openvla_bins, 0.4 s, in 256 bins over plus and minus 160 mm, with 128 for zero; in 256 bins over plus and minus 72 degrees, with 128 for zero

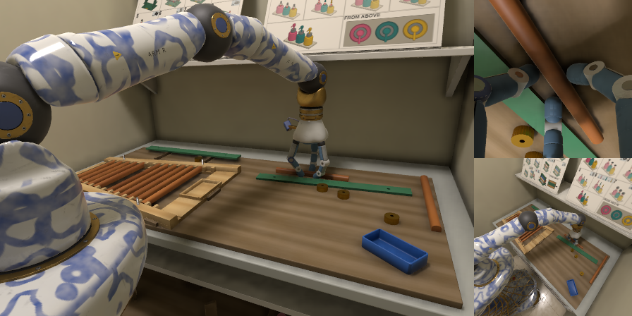R 199 38 842, 6 94 33, 100 -7 3, 30, tips 0 -23 147, 20 11 147, -20 12 147. Base. Camera 1147, -5 -94 -32

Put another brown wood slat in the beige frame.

128 128 128 128 128 128 14 128 130 128 126 127 128 131 127 127 128 128 128
